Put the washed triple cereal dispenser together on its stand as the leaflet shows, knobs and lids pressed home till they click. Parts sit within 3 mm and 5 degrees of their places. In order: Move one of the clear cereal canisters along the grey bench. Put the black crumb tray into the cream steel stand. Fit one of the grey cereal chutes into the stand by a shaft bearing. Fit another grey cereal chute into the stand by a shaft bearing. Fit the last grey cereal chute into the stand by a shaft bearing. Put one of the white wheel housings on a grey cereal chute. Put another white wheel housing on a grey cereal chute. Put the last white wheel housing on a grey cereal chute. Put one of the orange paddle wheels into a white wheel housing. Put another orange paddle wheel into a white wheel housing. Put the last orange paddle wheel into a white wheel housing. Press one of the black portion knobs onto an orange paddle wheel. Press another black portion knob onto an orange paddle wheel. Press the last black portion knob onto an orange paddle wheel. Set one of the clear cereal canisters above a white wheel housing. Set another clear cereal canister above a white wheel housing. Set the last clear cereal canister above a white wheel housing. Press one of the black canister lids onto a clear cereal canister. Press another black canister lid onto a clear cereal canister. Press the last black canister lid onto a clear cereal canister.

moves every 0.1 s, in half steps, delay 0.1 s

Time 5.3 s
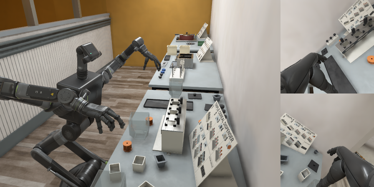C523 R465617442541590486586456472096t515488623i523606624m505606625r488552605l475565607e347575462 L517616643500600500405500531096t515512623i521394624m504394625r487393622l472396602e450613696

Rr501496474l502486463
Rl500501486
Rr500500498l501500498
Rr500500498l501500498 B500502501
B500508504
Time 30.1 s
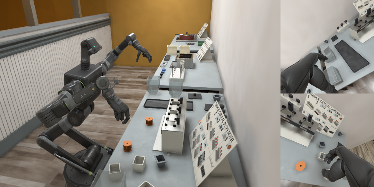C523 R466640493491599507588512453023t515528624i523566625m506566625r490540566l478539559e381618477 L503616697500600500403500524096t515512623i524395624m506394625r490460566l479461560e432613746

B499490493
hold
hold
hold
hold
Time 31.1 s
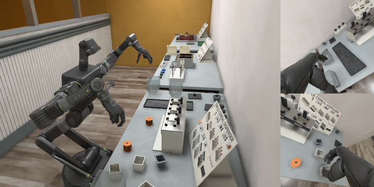C523 R464639490490599507587512452023t515528624i523566625m506566625r490540566l478539559e378618474 L503616694500600500403500525096t515512623i524395624m506394625r490460566l479461560e433613743

B499486500
B499471500
B498457501
B498448501
B498447501
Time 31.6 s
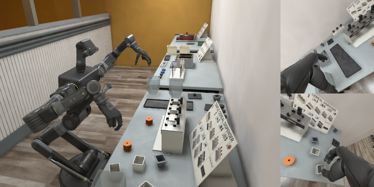C523 R460639477490599507587512452023t515528624i523566625m506566625r490540566l478539559e375619464 L499616681500600500403500525096t515512623i524395624m506394625r490460566l479461560e429612732

B498452501
B498461501
B499475500
hold
hold
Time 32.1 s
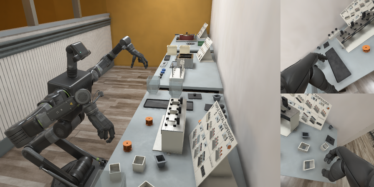C523 R454640457491599507587512453023t515528624i523566625m506566625r490540566l478539559e369618442 L493615660500600500403500524096t515512623i524395624m506394625r490460566l479461560e423613711

hold
hold
hold
hold
hold
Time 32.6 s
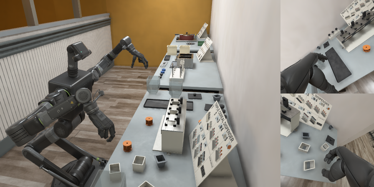C523 R455639458490599507587512453023t515528624i523566625m506566625r490540566l478539559e369618442 L493616662500600500403500525096t515512623i524395624m506394625r490460566l479461560e422613711

hold
hold
hold
Re504506501
Re508514499 Le499500502
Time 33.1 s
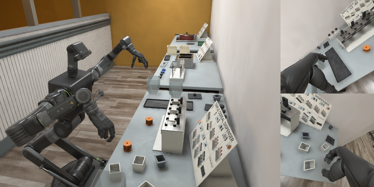C523 R455639458490599507587512453023t515528624i523566625m506566625r490540566l478539559e369618442 L493616662500600500403500525096t515512623i524395624m506394625r490460566l479461560e422613711

hold
Re507514500
Re510518500
Re514524501
hold
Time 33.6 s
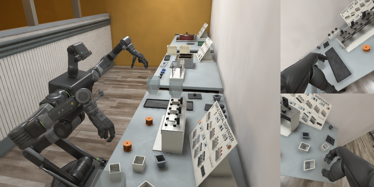C523 R455639458490599507587512453023t515528624i523566625m506566625r490540566l478539559e372623442 L493616662500600500403500525096t515512623i524395624m506394625r490460566l479461560e422613711

Re512520501
Re514526501
Re519530501
Re523532502
Re525536503
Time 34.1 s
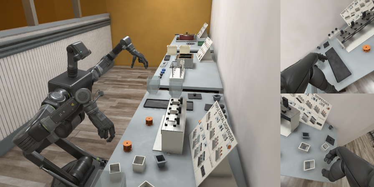C523 R455639458491599507587512453023t515528624i523566625m506566625r490540566l478539559e375629442 L493616662500600500403500525096t515512623i524395624m506394625r490460566l479461560e422613711

Re531540505
R497498500e528538506
R485496504e503514502
R470490507e465478497
R446474510e432446495
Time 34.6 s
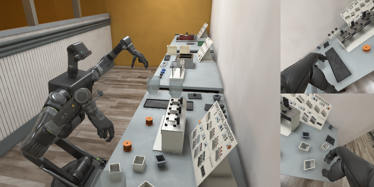C523 R453639458490599507587512453023t515528624i523566625m506566625r490540566l478539559e379636443 L494616662500600500403500525096t515512623i524395624m506394625r490460566l479461560e422613711

R427456515
R417440516
R418434517
R421428514
R424428511
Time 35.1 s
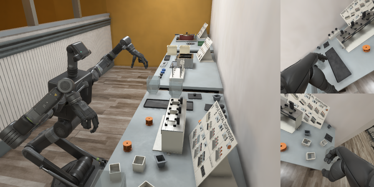C523 R435626462491599506587511452023t515528624i523566625m506566625r490540566l478539559e361622443 L493616662500600500403500525096t515512623i524395624m506394625r490460566l479461560e422613711

R441436506e443444520
R460446503e431424529
R472450504e439424532
R475448504e452436532
R488434496e466424537
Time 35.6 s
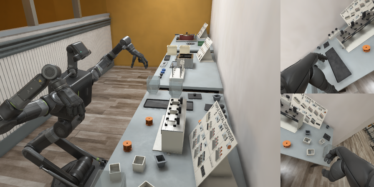C523 R422610464490599507587512453023t515528624i523566625m506566625r490540566l478539559e344604450 L493616662500600500403500525096t515512623i524395624m506394625r490460566l479461560e422613711

R504412488
R530408483
R550420482
R550448482
R538468486
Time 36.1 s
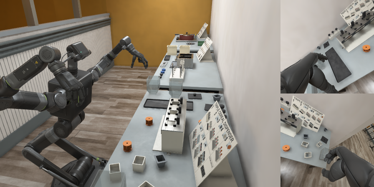C523 R428592460490599507587512453023t515528624i523566625m506566625r490540566l478539559e344584458 L493616662500600500403500524096t515512623i524395624m506394625r490460566l479461560e422613711

R520486490
R506494495
hold
hold
hold
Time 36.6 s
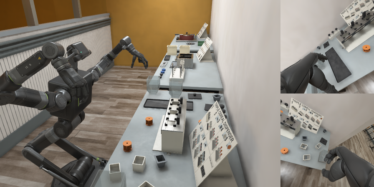C523 R431589459490599507587512453023t515528624i523566625m506566625r490540566l478539559e348578460 L493616662500600500403500525096t515512623i524395624m506394625r490460566l479461560e422613711

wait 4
R501500498 B501498500
B504491500
R501500496 B508481500
B513470500
B517461500
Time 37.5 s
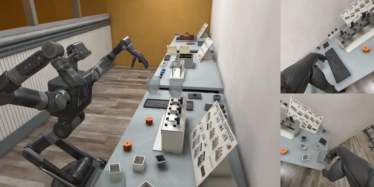C523 R432589456490599506587511453023t515528624i523566625m506566625r490540566l478539559e348578456 L494616659500600499403500524096t515512623i524395624m506394625r490460566l479461560e423613706

B521453500
B524446500
B526442500
B526440500
B527439500
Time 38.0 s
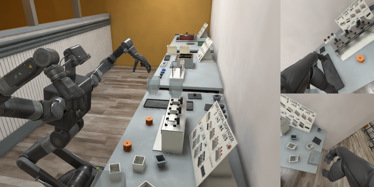C523 R437589427490599507587512453023t515528624i523566625m506566625r490540566l478539559e353578428 L498616630500600500403500525096t515512623i524395624m506394625r490460566l479461560e428612679

B526440500
B524444500
B522450500
B519457500
B515466500
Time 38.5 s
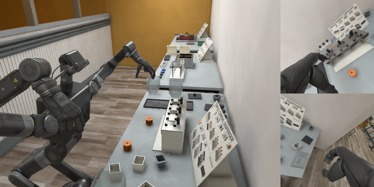C523 R443590390490599507587512453023t515528624i523566625m506566625r490540566l478539559e359578390 L505616593500600500403500525096t515512623i524395624m506394625r490460566l479461560e434613641

B511475500
B507485500
hold
hold
hold
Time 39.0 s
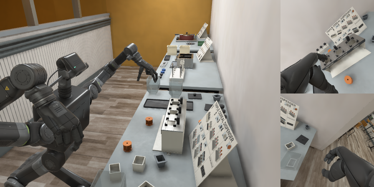C523 R445590380490599507587512453023t515528624i523566625m506566625r490540566l478539559e361578382 L507616583500600500403500525096t515512623i524395624m506394625r490460566l479461560e436613633

hold
hold
hold
hold
hold
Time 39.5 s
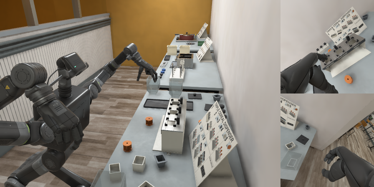C523 R444589381490599507587512453023t515528624i523566625m506566625r490540566l478539559e361578382 L506616584500600500403500525096t515512623i524395624m506394625r490460566l479461560e435613633

L505506506500494500500t500498500i500504501m500502500
L512516514500488500500t500493501i500510501m500507500
L521532528500476500500t500488501i500514501m500512500
L530546540500468500500t500485501i500512500m500512500
L536554546500462500500t500488500i500511500m500512500
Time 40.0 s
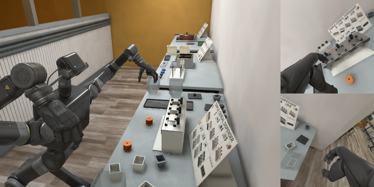C523 R444589381490599507587512453023t515528624i523566625m506566625r490540566l478539559e361578382 L508619587500600500401500516087t515505624i524405626m506401625r490460566l479461560e437618633

L539556548500460500500t500488500i500511500m500512500
L536556549502458501500t500486500i500511500m500512500
L536554549502458501500t500487500i500511500m500512500
L536554549503458500500t500489500i500512500m500512500
L538556550501460498500t500491500i500511500m500512500
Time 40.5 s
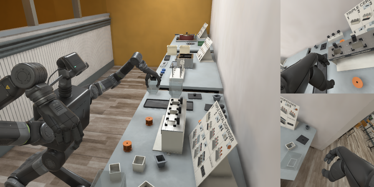C523 R445589381490599507587512453023t515528624i523566625m506566625r490540566l478539559e361578382 L517633599499600499402499482047t515484624i524423626m506420625r490460566l479461560e443633630

L536556549501460498500t500491500i500506500m500507500
L536554549502460501500t500497500i500504500m500505500
L537554547502460501500t500497500m500503500
L537554547501458498500t501492498i499506499m500505499r500500499l500500499
L537554547501458498500t500498500i500500499m500502500r500500501l500500499
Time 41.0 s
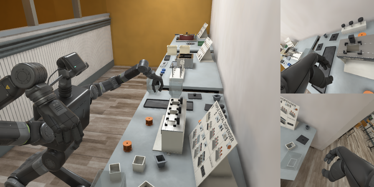C523 R445589381490599507587512453023t515528624i523566625m506566625r490540566l478539559e361578382 L527648612499600500414499448026t515474625i524434626m506433625r490460566l479461560e444637630

L537554547501460498500i500499500r500500501l500501500
L537554547501460498500l500500501
L536556546500460500500
L536554546500460500500r500500499
L536554549503460500500
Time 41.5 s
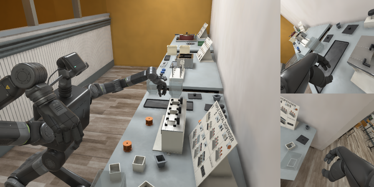C523 R445589381490599507587512453023t515528624i523566625m506566625r490540566l478539559e361578382 L537664626500600499441499419022t515472625i524434626m506435625r490460567l478461560e452644624

L536554549503460500500
L536556546501460498500
L534566542501464498500
L527576535500470500500
L516566522500480500500
